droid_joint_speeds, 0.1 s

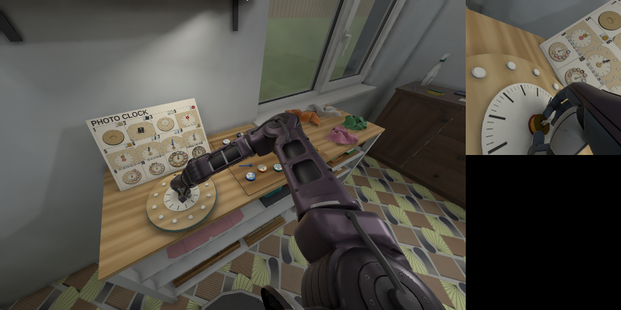R joints 92 34 -119 104 44 -37 65, 523 -44 33, 2 1 -100, 85 53 2, 12, tips 14 22 91, 14 57 92, 5 36 62, -9 33 55, -18 33 50. Torso joints 609. Base. Camera 124 -43 557, 64 -37 -67, -50 -87 0

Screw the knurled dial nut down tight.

[-0.33, -0.33, 0.42, 0.07, -0.20, -1.63, 1.50, 1.00, 0.004, 0.054, -0.025, 0.011, -0.066, -0.034, 0.000, 0.000, -0.021, 0.000, 0.000, 0.000, 0.000, 0.000, 0.000, 0.006, 0.000, 0.000, 0.00]
